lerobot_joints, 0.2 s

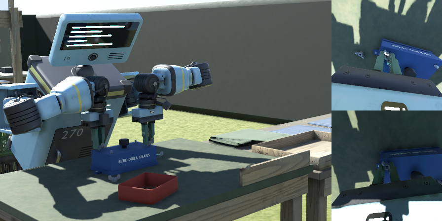R joints 125 29 -75 131 103 -100 -85, 341 -86 89, -1 0 -100, -14 99 1, 16. L joints 139 28 -92 116 105 -89 89, 419 77 90, 0 0 -100, 3 -100 0, 16. Torso joints 320. Base. Camera 1896 -1137 490, -74 65 -15, 66 75 -2
{"right_j1.pos": 125.4, "right_j2.pos": 28.8, "right_j3.pos": -75.1, "right_j4.pos": 130.6, "right_j5.pos": 102.9, "right_j6.pos": -100.3, "right_j7.pos": -84.8, "right_grip.pos": 14, "left_j1.pos": 138.9, "left_j2.pos": 28.0, "left_j3.pos": -92.1, "left_j4.pos": 115.8, "left_j5.pos": 104.9, "left_j6.pos": -89.1, "left_j7.pos": 88.9, "left_grip.pos": 14, "t1.pos": 319.7, "forward.pos": 0.0, "left.pos": 0.0, "turn_left.pos": 0.0}

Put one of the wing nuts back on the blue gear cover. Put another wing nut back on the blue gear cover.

{"right_j1.pos": 124.9, "right_j2.pos": 28.8, "right_j3.pos": -75.5, "right_j4.pos": 130.7, "right_j5.pos": 102.1, "right_j6.pos": -100.1, "right_j7.pos": -84.9, "right_grip.pos": 0, "left_j1.pos": 138.5, "left_j2.pos": 28.0, "left_j3.pos": -92.4, "left_j4.pos": 115.9, "left_j5.pos": 104.4, "left_j6.pos": -88.8, "left_j7.pos": 88.9, "left_grip.pos": 0, "t1.pos": 319.6, "forward.pos": 0.0, "left.pos": 0.0, "turn_left.pos": 0.0}
